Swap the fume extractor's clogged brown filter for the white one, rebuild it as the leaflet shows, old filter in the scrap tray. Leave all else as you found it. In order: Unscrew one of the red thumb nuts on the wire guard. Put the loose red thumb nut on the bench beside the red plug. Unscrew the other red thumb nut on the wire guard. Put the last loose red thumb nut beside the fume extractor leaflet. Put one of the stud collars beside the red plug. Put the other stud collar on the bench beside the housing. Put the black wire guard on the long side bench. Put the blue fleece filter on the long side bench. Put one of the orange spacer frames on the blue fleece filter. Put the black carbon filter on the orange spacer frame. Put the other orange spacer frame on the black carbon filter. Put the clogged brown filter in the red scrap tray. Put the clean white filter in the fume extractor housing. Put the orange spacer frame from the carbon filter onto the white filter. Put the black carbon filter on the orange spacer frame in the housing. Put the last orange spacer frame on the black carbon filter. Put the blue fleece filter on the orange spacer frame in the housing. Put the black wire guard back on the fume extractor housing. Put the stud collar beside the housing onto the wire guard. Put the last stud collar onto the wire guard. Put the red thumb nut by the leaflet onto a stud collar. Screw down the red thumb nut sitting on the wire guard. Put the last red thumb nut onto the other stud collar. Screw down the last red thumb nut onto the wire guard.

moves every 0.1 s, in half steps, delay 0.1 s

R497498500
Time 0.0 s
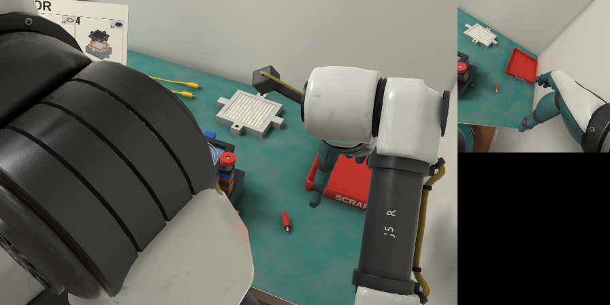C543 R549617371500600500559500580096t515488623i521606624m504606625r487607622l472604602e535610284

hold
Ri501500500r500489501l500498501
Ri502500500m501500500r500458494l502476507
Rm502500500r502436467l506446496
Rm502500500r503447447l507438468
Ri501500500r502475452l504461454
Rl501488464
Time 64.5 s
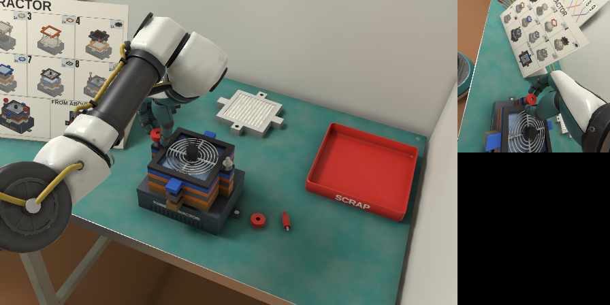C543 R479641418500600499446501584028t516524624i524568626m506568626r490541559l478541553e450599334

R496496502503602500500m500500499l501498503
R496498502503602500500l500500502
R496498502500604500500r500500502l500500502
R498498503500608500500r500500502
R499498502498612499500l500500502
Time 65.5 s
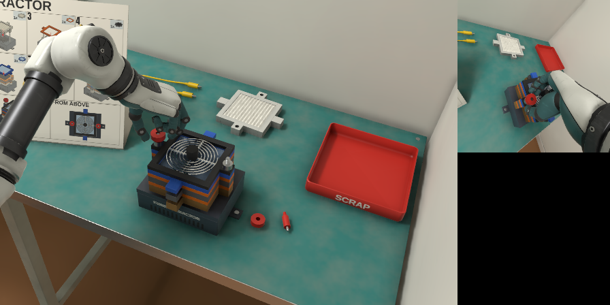C543 R479641418499600501597501526028t515525625i524568626m506569625r490540566l479539559e417620346

R497496500497536498500t500505500i500494500m500496500
R498496499498484499500t500505500i500494500m500496500
R498498499499438502500t500504499i499497499m500499499
R498498496499404502500t501512496i499495498m500496498r500500498l500501499
R497498498500388500500t501519493i498492496m500494497r500500497l501500497
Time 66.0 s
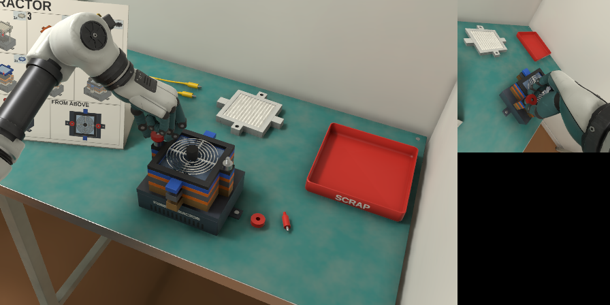C543 R479641418500600500599500510020t516528625i524562626m506565625r490540566l479539559e414620351

R498496499501382498500t501521493i498491497m500493497l501501497
R498496499501382498500i498489497m500492498r500500497
R500496500500384500500t499519494r500500497l501501498
R500496500500388500500l500500498
R500496500502392501500r500500497l500500498
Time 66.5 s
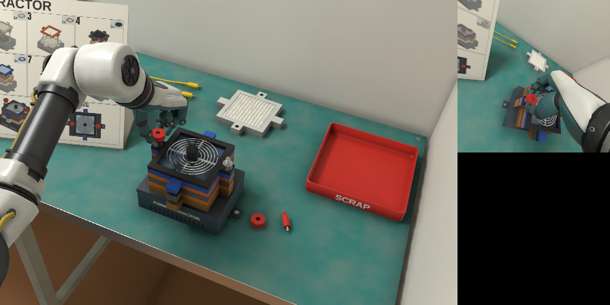C543 R479641418500600500548500588018t517530624i524562626m506564625r490540562l479540556e435612326

R500496500502396501500
R500496500500396500500r500500497l500501498
R499496502500398500500
R500496503499394502500
R500496503499390502500t499519494m499492497r499501498l500501498
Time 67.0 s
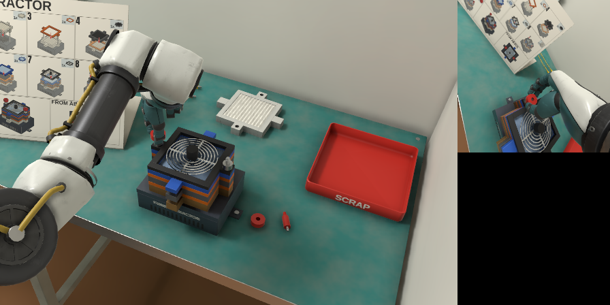C543 R479641418501600500462501592018t516530624i524562626m506564625r490540558l479540553e450600329

R499496502502398501500
R498496503502436501500
R498496503500474500500r500502499
hold
hold
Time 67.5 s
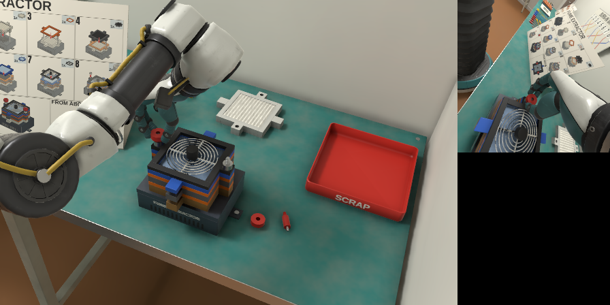C543 R479641418500600501414500551018t517530624i524562626m506564625r490541556l478541551e450598349

R498496503500512500500t498518494i499491497m500493497
R498496503500528500500t499508498i499496499m500497499
R499496502500560500500t500499500i500501500m500501500
R499496502500590500500t501497500i499503500m500502500
R499496502500606500500t500496500i500505500m500504500
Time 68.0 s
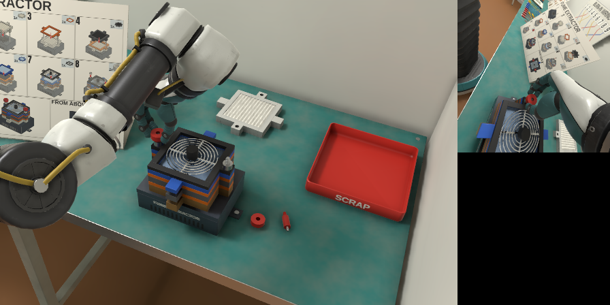C543 R479641418500600500425500566020t516529624i524562626m506565625r490543556l478541551e450599343

R497496500502606501500t500493500i499510500m500507500r500499502l500499502
R497496500503602500500t499495500i499509499r500499504l500498505
R496498502501600498500t499497500i500505499m500503500r500497505l500499504
R496498502500602500500i500500499r500499506
R496498502500604500500i500498500m501499500l501498503
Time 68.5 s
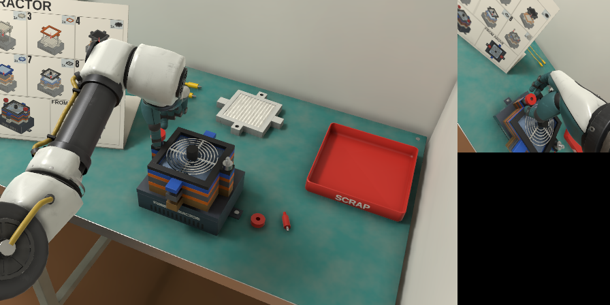C543 R479641418500600500503500600035t516522624i523573625m506572625r490541560l478540555e446603323

R497498500500610500500r500501504l501498503
R497500500498616499500r500500502
R499498502498620499500t500504500i500498500m500497500r500500502l500501503
R496498502498624499500t500505500i500496500m500495500l500501502
R496498502496622499500
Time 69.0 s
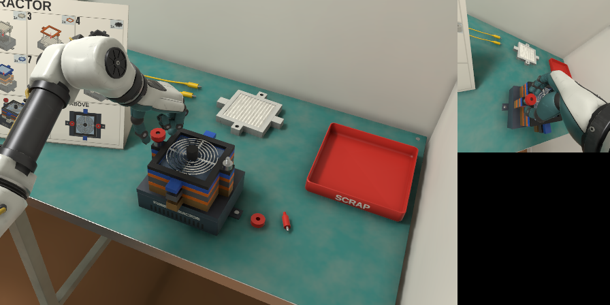C543 R479641418499600501583500556033t515522624i523571625m507571625r490541565l479538558e424618336

R496498502496598499500t500504500i500496500m500495500
R497498500496564499500t500504500i500496500m500495500
R497498498498514499500t500504500i500496500m500495500
R497498498498464499500t500499500i500496500m499500500
R497498498498422499500i500496500m500500499
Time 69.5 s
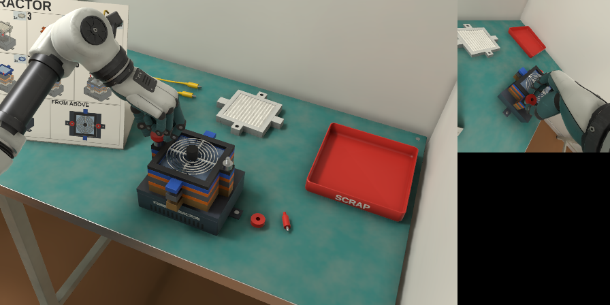C543 R479641418500600501600500493022t515528625i523565625m507565626r490541566l479539560e413619356

R498498499499396502500i500498500
R498498499500384500500t499509498i500498499m500495499l500500499
R496496499500382500500t500518496i499495498m500492498r500500497l501500497
R494496501500384500500t501523493i499490496m499490496
R494496501502386501500t501520494i498489497r500500497
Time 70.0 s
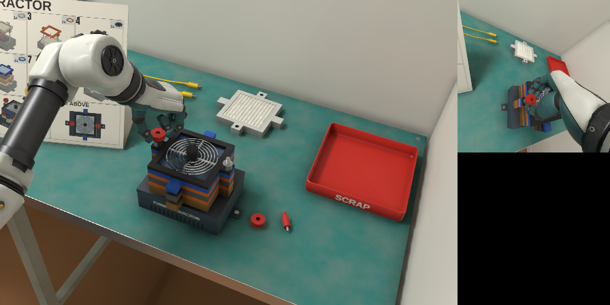C543 R479641418501600500573500568020t516528624i524564625m506563625r490541565l479539559e427617333

R496496502502388501500m499490496r500500497l501500497
R497496500500394503500i498489497
R497496500500398503500r500500497
R497496500502398501500t501519494r500500497l500500498
R497496500502396501500
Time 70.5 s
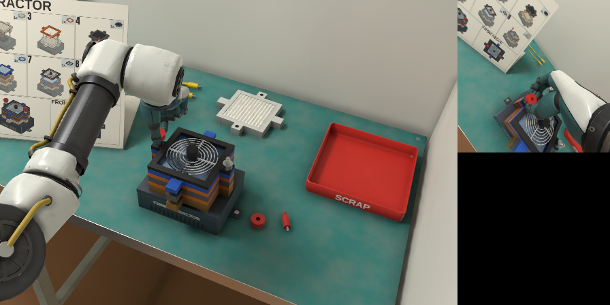C543 R479641418500600499489501599018t516530624i524564625m505563625r490540561l479539555e447601324

R497496500500392500500
R497496500500388500500t501518494r500500498l500501499
R497494500500420500500t500509498i499495499m500496499r500500499
R496494499499472502500t500499500i500501500m500501500r500500501l500500501
R497496498500534500500t500498500i500503500m500503500r500500501l500499501
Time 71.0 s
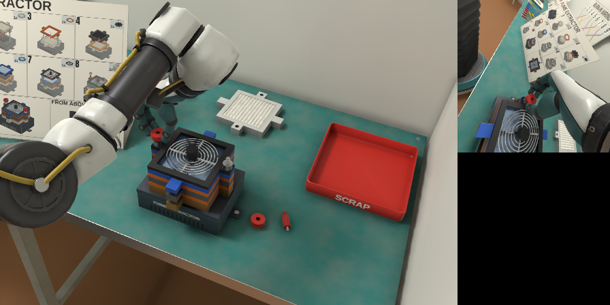C543 R479641418500600501418500557019t516529624i524563625m505562625r490540558l479540552e450599347

R497496498500578500500t499497500i500505500m500505500
R498496496500602500500t500495500i500507500m500507500r500500502l500500502
R498496499500606500500t500495500m501506500r500499503l501499502
R497496500501604498500t500497500i500503500m501504500r500500502l500501504
R495496504501600498500r500500502l500500503
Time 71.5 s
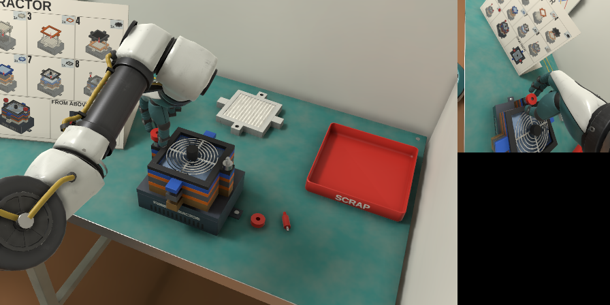C543 R479641418500600499463501593032t516523625i524571625m505569625r491540561l479539555e450599329

R495496504501602498500r500500502l500500503
R498498503501606498500l500500502
R499498502501608498500r500500502
R499496502501614498500r500500502l500500501
R499496502500618497500
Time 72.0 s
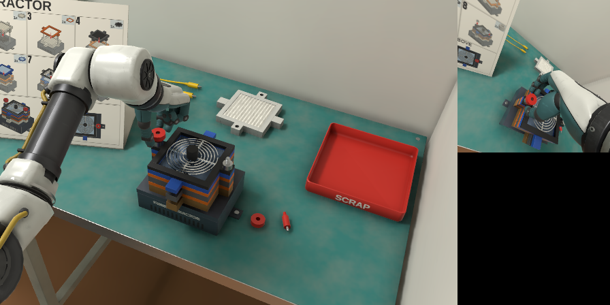C543 R479641418499600500547501588034t515522625i524572626m506571625r491540564l478539559e436611325

R498496503500622497500t500506500i500495500m500496500r499500502
R498498503498624499500
R496496502498608499500i500494500m500496500
R497494500497578498500t499505500i500494500m500496500
R498496499498536496500t499505500i500494500m500496500
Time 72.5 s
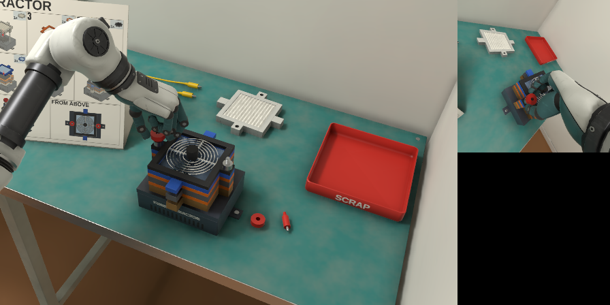C543 R479641418499600501600501509024t516527625i524567626m506567625r490540566l478539559e415620351

R498496499498486499500t500500499i500500499m500495500
R498496499500440500500t501505499i499497499m500499500
R500496497500404500500t502513496i499494498m500496498r500501498l501501498
R498496499501386498500t501519494i498490497m500494497r500500497
R498496499501382498500t501521493i498490497m500493497l501501497
